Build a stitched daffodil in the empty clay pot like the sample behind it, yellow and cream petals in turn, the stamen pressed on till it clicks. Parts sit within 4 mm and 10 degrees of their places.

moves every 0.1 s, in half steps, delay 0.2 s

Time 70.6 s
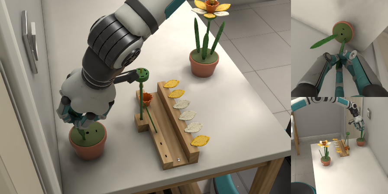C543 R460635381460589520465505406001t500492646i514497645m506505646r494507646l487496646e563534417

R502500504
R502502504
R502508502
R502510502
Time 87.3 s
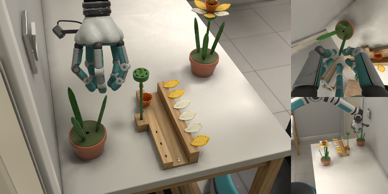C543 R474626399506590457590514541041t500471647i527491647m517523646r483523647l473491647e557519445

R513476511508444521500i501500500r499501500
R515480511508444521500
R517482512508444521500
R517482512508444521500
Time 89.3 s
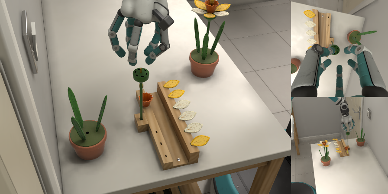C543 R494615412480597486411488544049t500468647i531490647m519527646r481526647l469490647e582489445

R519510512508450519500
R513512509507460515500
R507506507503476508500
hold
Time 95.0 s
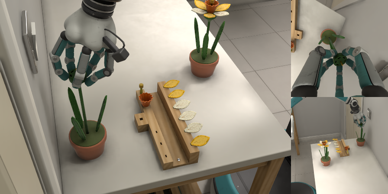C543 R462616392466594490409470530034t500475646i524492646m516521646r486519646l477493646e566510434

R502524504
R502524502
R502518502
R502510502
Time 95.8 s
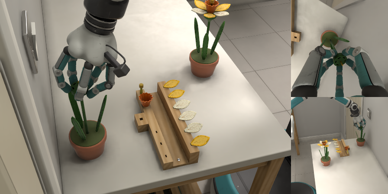C543 R462624392466594490409470530034t500475646i524492646m516521646r486519646l477493646e565513433

hold
hold
Rt500511495i484505492m490488493r510487492l515504493
Rt500505498i492502497m496495497r505494497l507502497
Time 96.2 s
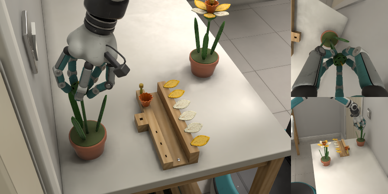C543 R462624392466593490409470530034t500475646i524492646m516521646r486519646l477492646e565513433

Rt500499500i500499500m501500500r500500501l500500501
Rr500501500l499500500
Rt500499500i501500500m500500499
Rm500501499r499500499l499500499
Rt500498500i501500500m500501500r499501500l498499500
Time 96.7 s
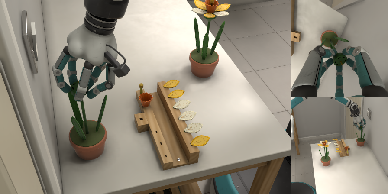C543 R462624392466593490409470530037t500473646i526491647m517522646r485520647l475492647e565513433

Rt500494500i505498500m503505501r496505500l494498500
Rt500493500i506498500m504506501r495507500l493498500
Rm503504501
Rt500498500r498503500
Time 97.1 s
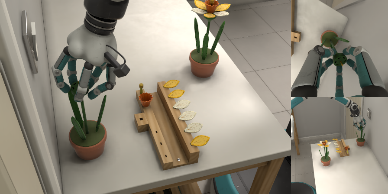C543 R462624392466594490409470530044t500469646i529491647m519525646r483523647l472491646e565514433

Rm499500500
hold
hold
R502492504
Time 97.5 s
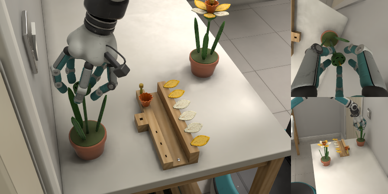C543 R462624392466594490409470530052t500466647i532489647m520528647r480527647l468490646e565514433

R504486504
R504474504
R506464503t500502500i498501500m499498500r501499500l501500500
R508452503t500505500i495502500m497496500r503496500l504501500
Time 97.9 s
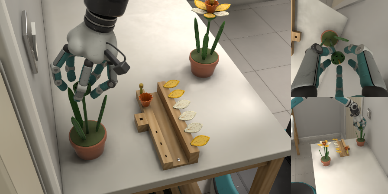C543 R462621392466593490409470530052t500466647i532489647m520528647r480527647l468490646e565512433

R510440505500502500500t500508500i492503500m496493500r505493500l508502500
R515430509496508504500t500505500i495502500m497496500r503496500l509503500
R519430514487518505500t500505500i494502500m497496500r504496500l504502500
R518458520479532508500t500502500i498500500m499498500r502498500l502501500
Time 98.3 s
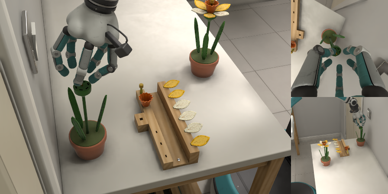C543 R463611392465593490410470531041t500472647i527491647m517523647r483523647l473491646e568507434

R518494524473542511500t500504499i494502498m497495498r504495498l504501498
R516524524469546511500t500501500i498500500m499499500r501498500l501500500
R516538524465546511500t500502499i497501499m498498499r502497499l502501499
R520548526465544511500t500506497i491503496m495493496r505493496l508503496
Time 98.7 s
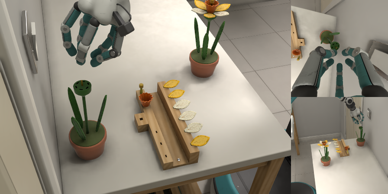C543 R467606397454587484427473562031t500477646i521493646m514519646r487519646l478493646e576496439

R523550528463544511500t500499500i500501500m501500500r499500500l499500500
R527552531463544511500t500502500i496501499m498497499r502497499l503501499
R531552533463542509500t500505498i493502496m496494497r504494496l506502497
R537552536461542508500t500508496i489503494m493491495r507491494l510503495
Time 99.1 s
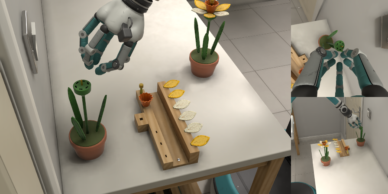C543 R471617402441578478454490588026t500478645i518494645m512517645r488516645l480494644e576496441

R541550536457540508500t500496502i506498503m503504503r497505503l496498503
R547548539457540506500l492497505
R551546539457538506500r494508505
R556542542457538506500t500498501
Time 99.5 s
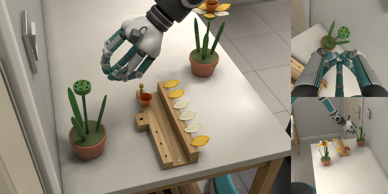C543 R478627409432569476480514597019t500481645i515495644m510514644r491513644l484494644e574497442

R564540544455538506500
R568536547453536506500i501500500
R570534545455534504500
R566530540462528502500
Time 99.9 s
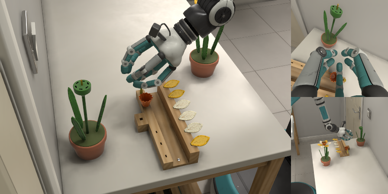C543 R493637419421556476509549587030t500477647i521493647m514518647r487518647l478493647e568503442

R557524534468522501500
R540516524478516502500
R525510514488510501500
R513504507494504499500
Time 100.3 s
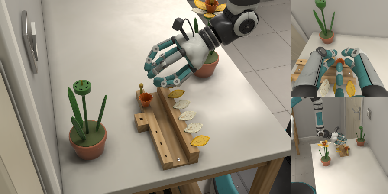C543 R504642426417550477521568570030t500477647i522493647m514518647r487518647l478493647e564508442

hold
hold
R500498502
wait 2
B498502500
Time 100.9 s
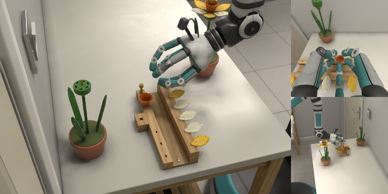C543 R506643427416549477523570567030t500477647i522493647m514518647r487518647l478493647e563511442

B493508500
B485516500
B477525500
B471531500
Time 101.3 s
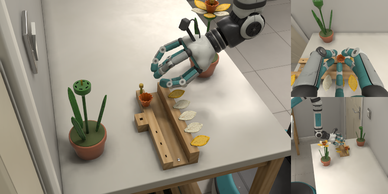C543 R510643425416550477523570567030t500477647i522493647m514518647r487518647l478493647e567510440

B468535500
B466537501
B467537501
B469534500
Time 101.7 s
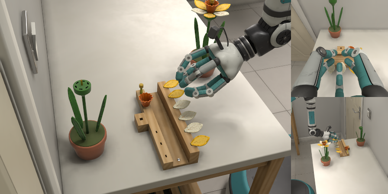C543 R527643413416549477523570567030t500477647i522493647m514518647r487518647l478493647e584510429

B473529500
B479523500
B486516500
B493507500
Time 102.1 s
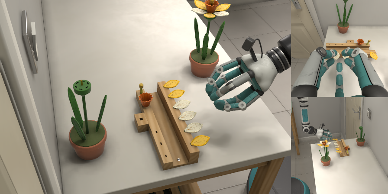C543 R543643404416549477523570567030t500477647i522493647m514518647r487518647l478493647e599511420

hold
hold
hold
hold
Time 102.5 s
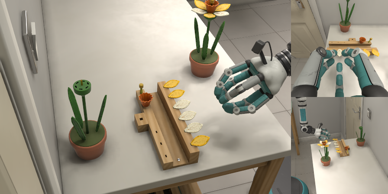C543 R544643403416549477523570567030t500477647i522493647m514518647r487518647l478493647e601511419

hold
hold
hold
R498506502
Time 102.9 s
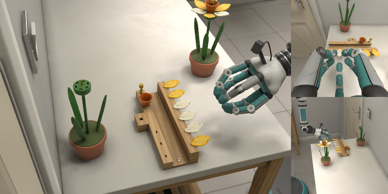C543 R545643402416549477523570567030t500477647i522493647m514518647r487518647l478493647e601510418

R496518500500500504500
R490532497497500506500
R484546496497500508500
R480552496497500508500
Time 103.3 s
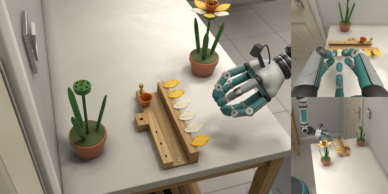C543 R543647402415548477522571567030t500477647i522493647m514518647r487518647l478493647e598516417

R480552496497500508500
R478540494499500506500
R476528494500500504500
R474516494
